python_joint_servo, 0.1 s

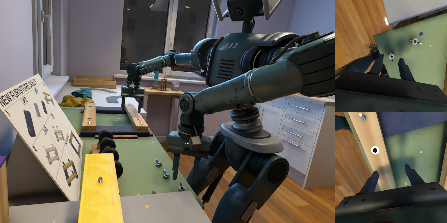R joints 69 82 -85 116 -100 77 -54, 364 -382 82, 1 0 -100, 100 -1 1, 72. L joints 94 59 -123 131 -109 67 -44, 310 228 50, 0 1 -100, 87 -49 -1, 42. Torso joints 387. Base. Camera 567 756 370, -32 -92 -23, -95 31 11
right.servo_j([1.205, 1.423, -1.485, 2.017, -1.746, 1.337, -0.951])
right.gripper.move(0.072)
left.servo_j([1.643, 1.029, -2.154, 2.293, -1.908, 1.171, -0.759])
left.gripper.move(0.042)
torso.move(0.387)
base.move(0.000, 0.000, 0.000)

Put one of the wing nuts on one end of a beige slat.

left.servo_j([1.626, 1.024, -2.159, 2.283, -1.927, 1.158, -0.755])
